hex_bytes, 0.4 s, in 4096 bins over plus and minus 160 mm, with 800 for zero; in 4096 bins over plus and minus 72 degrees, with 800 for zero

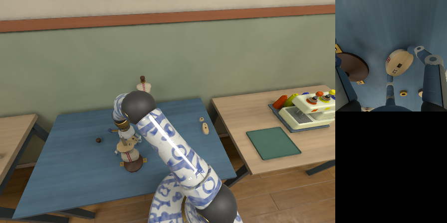R -230 778 431, 0 100 0, 52 0 85, 128, tips 0 -111 127, 46 22 148, -47 23 148. Base. Camera 803, 0 76 66, 100 0 0

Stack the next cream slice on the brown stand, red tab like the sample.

8636C14277FF8056FD353800800800800800800800800800800800800
